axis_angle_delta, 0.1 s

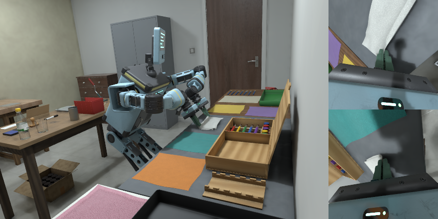R 512 -97 26, 53 0 -85, -82 23 -52, 2. L 514 106 26, 54 1 -84, -81 -24 -53, 2. Base. Camera 965 -1391 495, -46 85 -25, 89 45 -9

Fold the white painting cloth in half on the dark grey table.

right position: -0.4 0.0 -0.4; rotation: -0.87 0.43 0.25 0.2; gripper: 0.3
left position: -0.4 0.1 -0.4; rotation: 0.73 -0.68 -0.04 0.2; gripper: 0.4
base: 0.0 0.0 0.0
